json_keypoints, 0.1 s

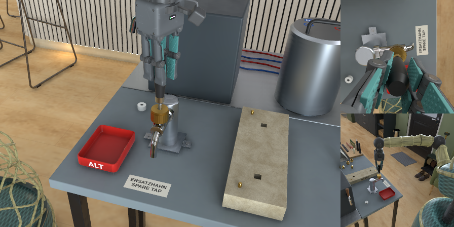R 722 -61 247, 2 0 -100, -46 -89 0, 22. Camera 858 -672 595, -15 80 -59, 98 20 3
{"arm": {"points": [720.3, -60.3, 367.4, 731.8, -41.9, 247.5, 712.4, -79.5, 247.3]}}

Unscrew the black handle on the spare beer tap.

{"arm": {"points": [721.6, -59.5, 367.2, 722.7, -49.7, 247.2, 722.8, -69.7, 247.2]}}
